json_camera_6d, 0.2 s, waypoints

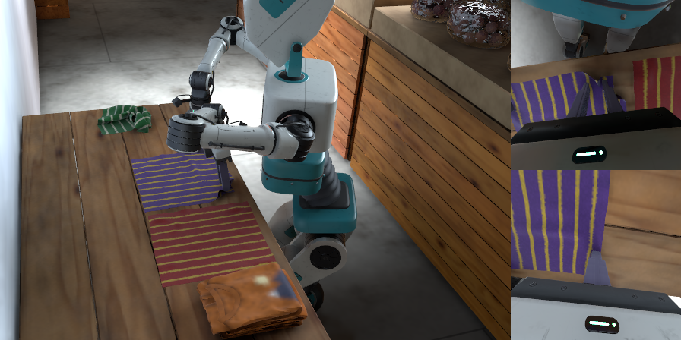R -194 -75 2072, -6 85 53, -31 -52 80, 0. L -98 44 1891, 11 81 58, 31 52 -79, 32. Base. Camera 1864, 6 -84 -53
{"right": {"position": [-0.194, -0.075, 2.072], "rotation": [-0.949, 0.120, -0.292, -0.311, -0.519, 0.796], "gripper": 0.000}, "left": {"position": [-0.098, 0.044, 1.891], "rotation": [0.943, -0.267, 0.198, 0.314, 0.521, -0.794], "gripper": 0.032}, "base": [0.000, 0.000, 0.000]}

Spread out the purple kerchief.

{"right": {"position": [-0.193, -0.073, 2.074], "rotation": [-0.949, 0.124, -0.290, -0.311, -0.520, 0.796], "gripper": 0.000}, "left": {"position": [-0.097, 0.048, 1.887], "rotation": [0.943, -0.266, 0.199, 0.314, 0.517, -0.797], "gripper": 0.036}, "base": [0.000, 0.000, 0.000]}
